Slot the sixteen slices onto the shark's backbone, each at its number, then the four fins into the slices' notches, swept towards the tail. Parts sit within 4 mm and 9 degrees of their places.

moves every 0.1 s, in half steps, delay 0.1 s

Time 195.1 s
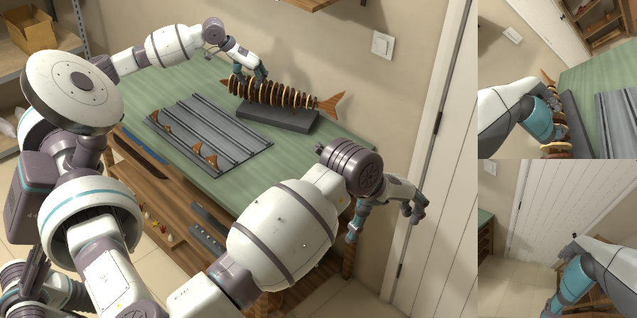C540 R568710442501600500591499541119t521486652i530630654m506630655e460697366 L503790695512598518404506527031t521468653i530416655m505417654e366764679

L466528408502462502500
L468526414504462502500
L468526416504462502500
L466524418504462502500
L466522420504460502500
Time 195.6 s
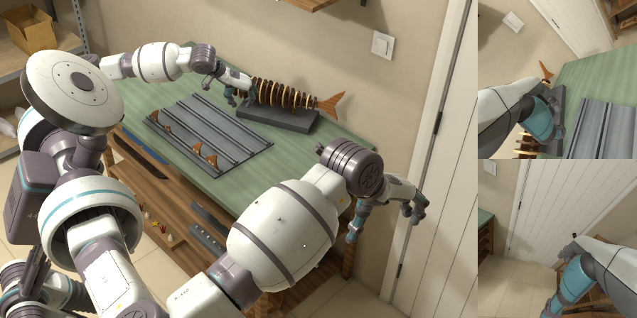C540 R568710442501600500591499541119t521486652i530630654m506630655e460697366 L493797672503597524400505493031t521468653i530416655m505417654e355763679

L466524420504460502500
L466526418504462502500
L464526414504462502500
L462526410504460502500e558540492
L460526406504462504500
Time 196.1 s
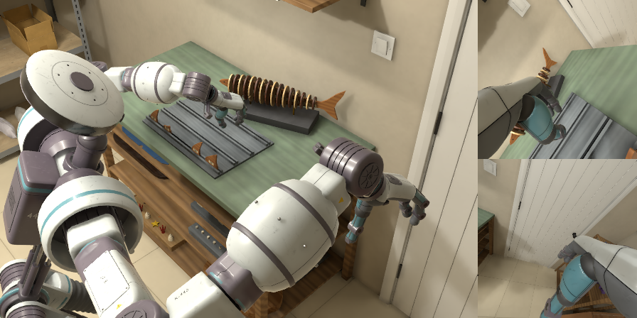C540 R568710442501600500591499541119t521486652i530630654m506630655e460697366 L483803650494596527409506459031t521468653i530416655m505417654e360769678

L460524404504466504500
L462522412502472504500
L466518426502478504500
L474514444e548528482
L482512458500496504500e534502492
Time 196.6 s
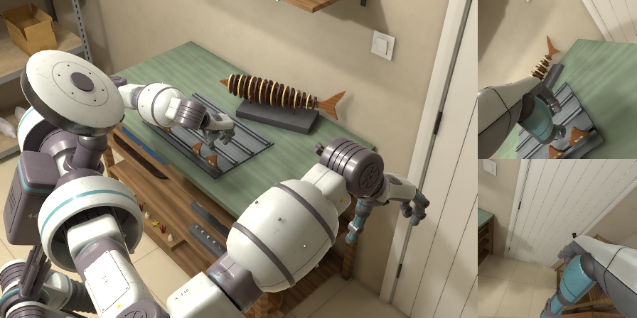C540 R568710442501600500591499541119t521486652i530630654m506630655e460697366 L473809629486595527422507437031t521468653i530416655m505417654e376782674

L490514478500498504500e516492500
L494516494e504496502
hold
L500504502
hold
